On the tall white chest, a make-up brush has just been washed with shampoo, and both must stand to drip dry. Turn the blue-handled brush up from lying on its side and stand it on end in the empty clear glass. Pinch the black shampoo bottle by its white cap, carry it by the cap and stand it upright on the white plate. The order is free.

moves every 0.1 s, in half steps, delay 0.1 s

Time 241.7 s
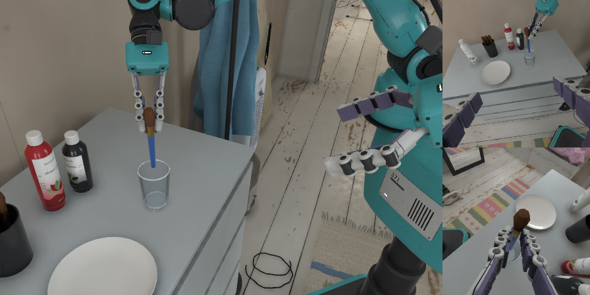C537 R470605407509569428401500487016e562522456 L540570352426558533538496593116e672497386

R502608500
R504588499
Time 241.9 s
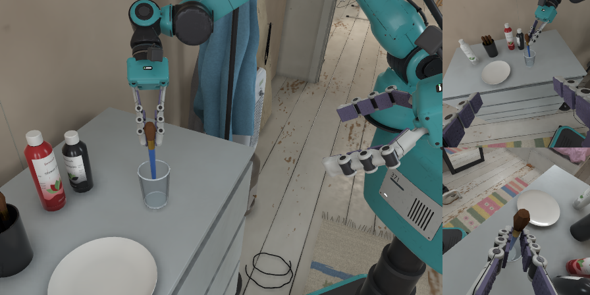C537 R469614407510569428401500487016e558526456 L540570352426558533538496593116e672497386

R504568499
R504546499
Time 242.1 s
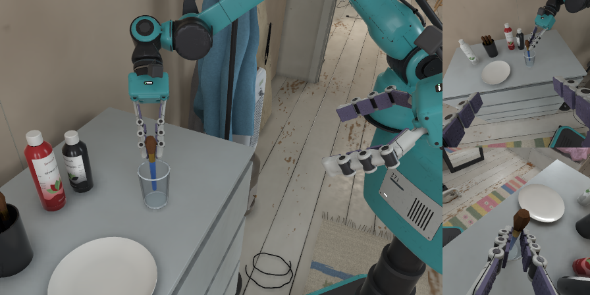C537 R469621407510569428401500487016e556528456 L540570352426558533538496593116e672497386

R504530499
R504516499
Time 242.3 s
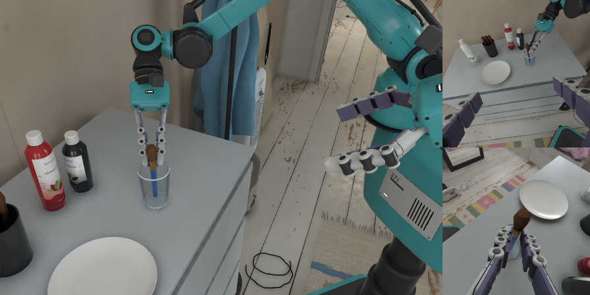C537 R469625407510569428401500487016e555530456 L540570352426558533538496593116e672497386

R504508499500500500515
hold
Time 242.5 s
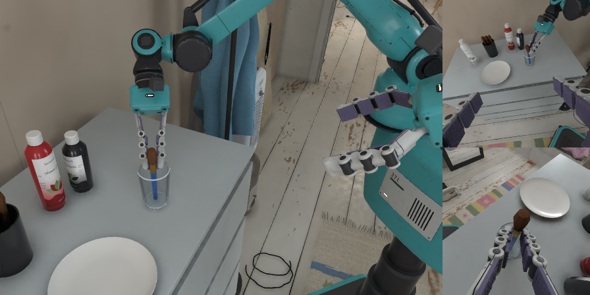C537 R470626407510569429401500487016e555530456 L540570352426558533538496593116e672497386

hold
hold
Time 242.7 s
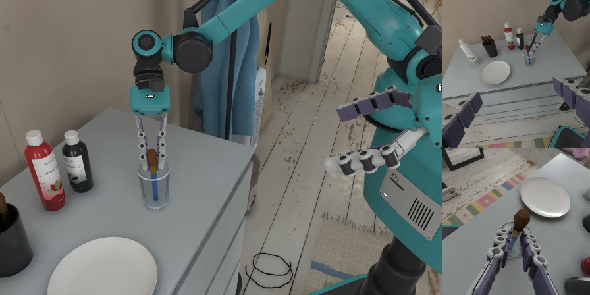C537 R470626407510569428401500487031e555530456 L540570352426558533538496593116e672497386

hold
hold
